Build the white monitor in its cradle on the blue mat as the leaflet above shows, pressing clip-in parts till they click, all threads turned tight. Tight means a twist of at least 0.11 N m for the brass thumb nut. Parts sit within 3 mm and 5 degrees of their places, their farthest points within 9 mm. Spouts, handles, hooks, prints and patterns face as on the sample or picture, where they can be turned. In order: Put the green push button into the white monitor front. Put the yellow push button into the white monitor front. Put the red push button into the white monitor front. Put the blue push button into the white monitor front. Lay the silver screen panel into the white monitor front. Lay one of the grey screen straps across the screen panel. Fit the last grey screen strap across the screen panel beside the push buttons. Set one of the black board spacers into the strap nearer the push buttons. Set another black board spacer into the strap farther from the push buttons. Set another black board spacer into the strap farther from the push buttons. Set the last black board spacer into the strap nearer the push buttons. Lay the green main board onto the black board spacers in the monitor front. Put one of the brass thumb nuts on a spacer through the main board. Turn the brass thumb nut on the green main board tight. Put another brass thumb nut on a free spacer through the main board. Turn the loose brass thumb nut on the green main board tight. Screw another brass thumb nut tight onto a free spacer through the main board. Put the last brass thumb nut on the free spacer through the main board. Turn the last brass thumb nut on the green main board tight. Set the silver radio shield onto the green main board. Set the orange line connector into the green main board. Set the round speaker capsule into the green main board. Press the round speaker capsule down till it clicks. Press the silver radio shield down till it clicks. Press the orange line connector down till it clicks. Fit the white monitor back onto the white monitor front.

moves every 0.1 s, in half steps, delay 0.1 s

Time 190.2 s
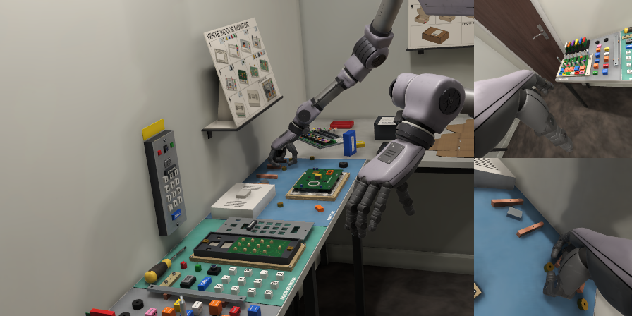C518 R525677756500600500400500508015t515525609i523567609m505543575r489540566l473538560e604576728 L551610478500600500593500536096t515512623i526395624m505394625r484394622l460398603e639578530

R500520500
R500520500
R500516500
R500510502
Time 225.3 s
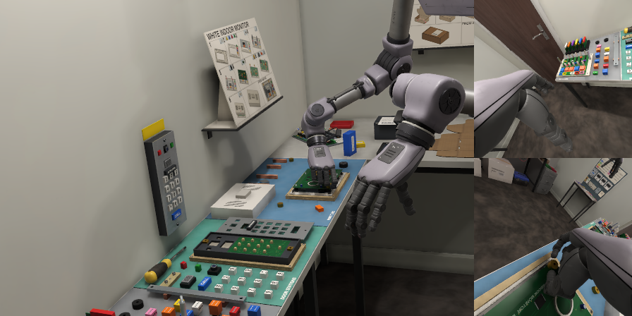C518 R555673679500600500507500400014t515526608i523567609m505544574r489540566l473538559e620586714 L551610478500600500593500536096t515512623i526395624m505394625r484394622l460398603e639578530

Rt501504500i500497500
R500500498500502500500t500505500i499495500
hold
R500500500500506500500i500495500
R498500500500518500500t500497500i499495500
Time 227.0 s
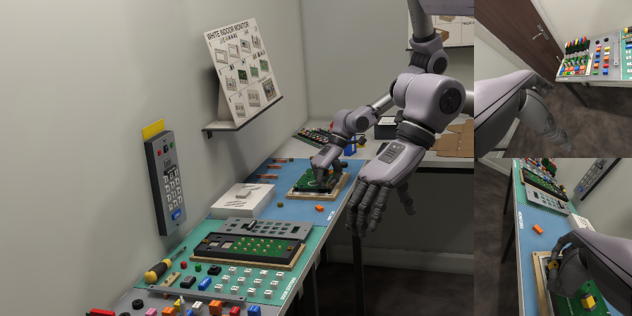C518 R555673679500600499412499453003t513532607i522558609m505544566r488541558l473539553e645586705 L551610478500600500593500536096t515512623i526395624m505394625r484394622l460398603e639578530

R498500502i499485490m500500497r500501498l500501498
R498500502502504500500m500501498
R498500504502524500500r500501499l500501499
R498500504500542498500
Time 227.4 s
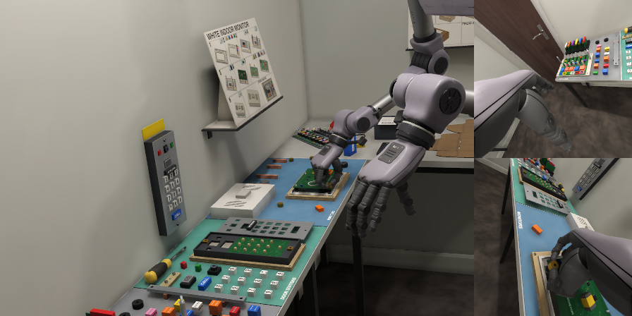C518 R555673679500600500409500459004t513532608i522558609m505545563r488542556l472540551e646586703 L551610478500600500593500536096t515512623i526395624m505394625r484394622l460398603e639578530

R498500504500544498500
R498500504502536500500
R498500504502522500500
Rt507515492r500501500
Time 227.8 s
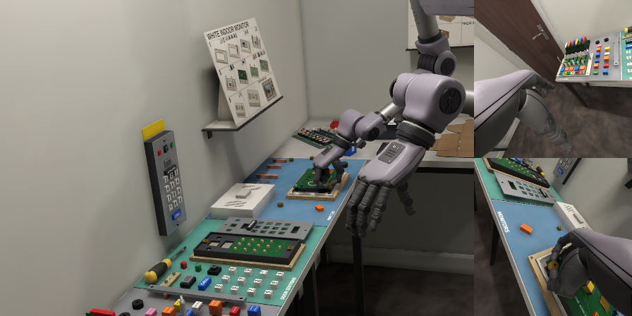C518 R555673679500600500401500483004t512532608i522558609m505545563r488542556l472540551e649587697 L551610477500600500593500536096t515512623i526395624m505394625r484394622l460398603e639578530

R498500504500502500500
hold
hold
R498500504502498500500t505512495i499488493
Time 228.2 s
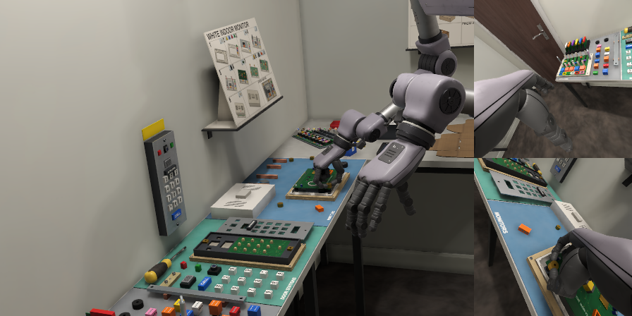C518 R555673679500600500401500484004t513532608i522558609m505545563r488543556l472540551e649587697 L551610478500600500593500536096t515512623i526395624m505394625r484394622l460398603e639578530

R498500504500494500500t502504499i500496498
R498500502500478500500t500499500i500501500
R498500502500460500500
R498502502500442498500t500499500i500501500
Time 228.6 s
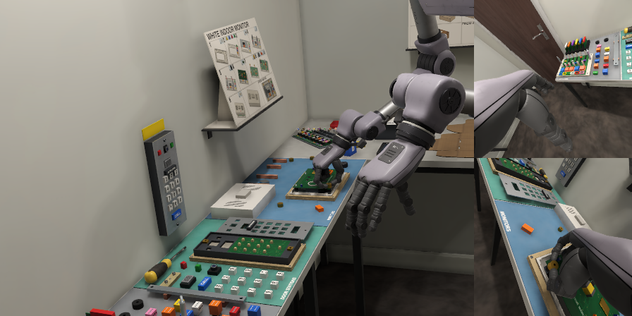C518 R555673680499600500405499469006t513531608i522559609m505545563r488543556l472540551e648586701 L551610478500600500593500536096t515512623i526395624m505394625r484394622l460398603e639578530

R498500500500426498500t500499500i500501500
R500498498500414500500t500497500i500503500
R502498496498410500500t500495500i501504500
R500498496498406500500t500497500i501504500
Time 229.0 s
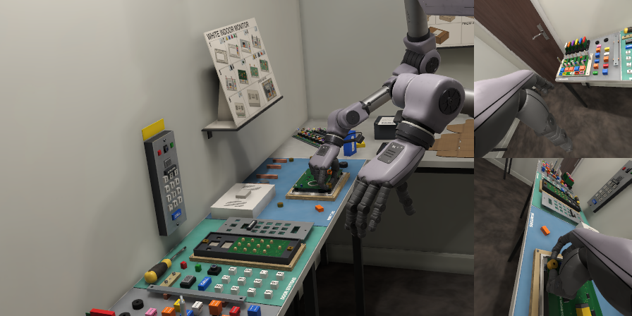C518 R555673680500600501438501422010t513528608i522562609m505545563r488543556l472540551e637585713 L551610478500600500593500536096t515512623i526395624m505394625r484394622l460398603e639578530

R500498498498408500500t500499500m500500501r500499501l500500501
R500496496498418498500t501501500m500499505r500498504l500499503
R502496496498432498500t502501500m500500506r500499505l500499504
R500498498498460498500m500500506r500499505l500499504
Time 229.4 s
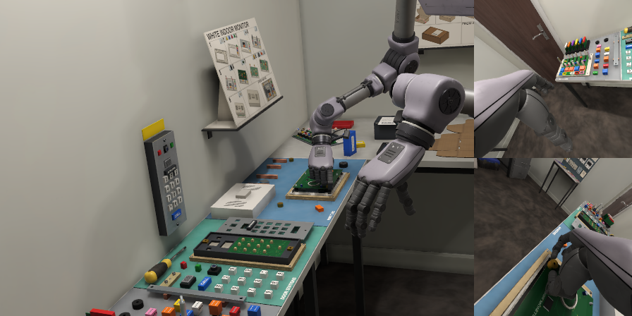C518 R555673679499600501491501400012t514527608i522564609m505544567r488542559l473539554e623585715 L551610478500600500593500536096t515512623i526395624m505394625r484394622l460398603e639578531

R500500500498482498500m500500505r500499505l500499504
Rm500499505r500499504l500499504
Rt501501500r500499503l500499503
Ri500499500r500499502
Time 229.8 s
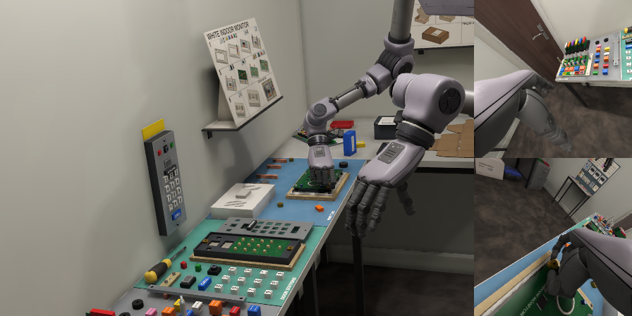C518 R555673679500600500499500400011t515528608i522564609m505543574r489540565l473538559e621585715 L551610478500600500593500536096t515512623i526395624m505394625r484394622l460398603e639578531

R500500498500502500500t501504500i500496500m500500501
Rt500504500i499495500r500500501
R502500500500502500500i499495500
R500500500500504500500t500498500i500495500
R500500500500516500500t501500500i500498499
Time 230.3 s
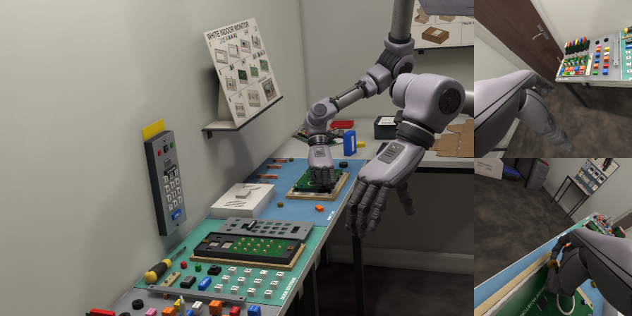C518 R555673679500600500498500400006t515531608i522560610m505543574r489540566l473538559e622585715 L551610478500600500593500536096t515512623i526395624m505394625r484394622l460398603e639578530

R500500500500530500500t501508497i499493495m500500498r500500498l500500498
R500500502500548500500t502516493i499488491m500500497r500500497
R498500502500562500500t502517492i499485491m500500497r500500497l500500497
R498498502500572500500t503517492i499484491m500500497r500500497
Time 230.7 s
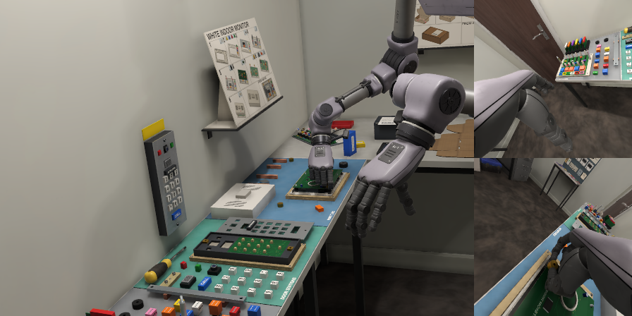C518 R555673679500600500471500404003t514532607i522558609m505543572r489540564l473538558e629584716 L551610478500600500593500536096t515512623i526395624m505394625r484394622l460398603e639578530

R498498502500574502500t504513494i499487493m500500497r500500497l500500498
R497500504500574502500t505510496i499490495m500500497r500500497l500500498
R497500504502576500500t506511495i499489494m500500497r500500497l500500498
R498500504502564500500t507513493i499487492m500500497r500501497l500501498
